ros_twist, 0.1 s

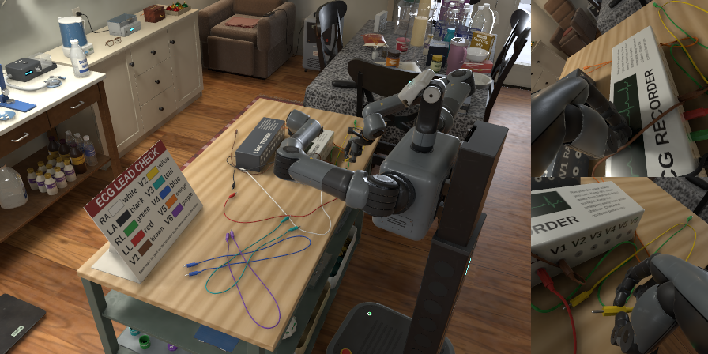R 398 -312 53, 11 31 -94, 58 -79 -19, 0, tips 15 35 107, 25 54 109, 6 45 63, -14 42 56. L 572 -202 101, 0 0 -100, -50 87 0, 0, tips 15 -45 122, 24 -49 124, 6 -50 125, -13 -48 121. Base. Camera -230 1270 1129, 45 -69 -57, -84 -55 0

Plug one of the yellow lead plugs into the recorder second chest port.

right_twist: {linear: {x: 0.044, y: -0.009, z: 0.072}, angular: {x: 0.39, y: 0.33, z: -1.14}}
right_gripper: {position: 0.000}
right_thumb: {thumb_x: 0.001, thumb_y: 0.018, thumb_z: -0.014}
right_index: {index_x: 0.000, index_y: -0.015, index_z: -0.014}
right_middle: {middle_x: 0.000, middle_y: 0.000, middle_z: 0.000}
right_ring: {ring_x: -0.001, ring_y: 0.011, ring_z: 0.001}
left_twist: {linear: {x: 0.000, y: 0.000, z: 0.000}, angular: {x: 0.00, y: 0.00, z: 0.00}}
left_gripper: {position: 0.000}
left_thumb: {thumb_x: 0.000, thumb_y: 0.000, thumb_z: 0.000}
left_index: {index_x: 0.000, index_y: 0.000, index_z: 0.000}
left_middle: {middle_x: 0.000, middle_y: 0.000, middle_z: 0.000}
left_ring: {ring_x: 0.000, ring_y: 0.000, ring_z: 0.000}
cmd_vel: {linear: {x: 0.000, y: 0.000}, angular: {z: 0.00}}
